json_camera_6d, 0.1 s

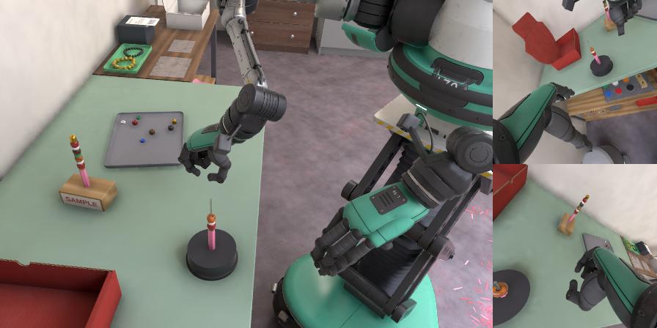R -83 29 768, -4 78 63, -90 -30 31, 7, tips 18 31 106, 18 63 108, 6 43 74, -10 40 66, -22 40 59. L 165 131 591, -6 77 64, 97 -10 21, 96, tips 15 12 123, 21 -106 124, 4 -106 125, -13 -107 122, -28 -104 102. Camera 617, 5 -77 -64
{"right": {"position": [-0.083, 0.029, 0.768], "rotation": [-0.431, 0.555, -0.712, -0.902, -0.300, 0.312], "gripper": 0.007, "thumb": [0.018, 0.031, 0.106], "index": [0.018, 0.063, 0.108], "middle": [0.006, 0.043, 0.074], "ring": [-0.010, 0.040, 0.066], "little": [-0.022, 0.040, 0.059]}, "left": {"position": [0.165, 0.131, 0.591], "rotation": [-0.228, -0.634, 0.739, 0.972, -0.104, 0.211], "gripper": 0.096, "thumb": [0.015, 0.012, 0.123], "index": [0.021, -0.106, 0.124], "middle": [0.004, -0.106, 0.125], "ring": [-0.013, -0.107, 0.122], "little": [-0.028, -0.104, 0.102]}}

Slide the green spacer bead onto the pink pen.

{"right": {"position": [-0.121, -0.005, 0.818], "rotation": [-0.412, 0.567, -0.713, -0.910, -0.292, 0.294], "gripper": 0.007, "thumb": [0.017, 0.030, 0.106], "index": [0.017, 0.063, 0.107], "middle": [0.006, 0.044, 0.074], "ring": [-0.010, 0.040, 0.065], "little": [-0.021, 0.039, 0.059]}, "left": {"position": [0.165, 0.131, 0.592], "rotation": [-0.228, -0.633, 0.739, 0.972, -0.104, 0.211], "gripper": 0.096, "thumb": [0.015, 0.012, 0.123], "index": [0.021, -0.106, 0.124], "middle": [0.004, -0.106, 0.125], "ring": [-0.013, -0.107, 0.122], "little": [-0.028, -0.104, 0.102]}}
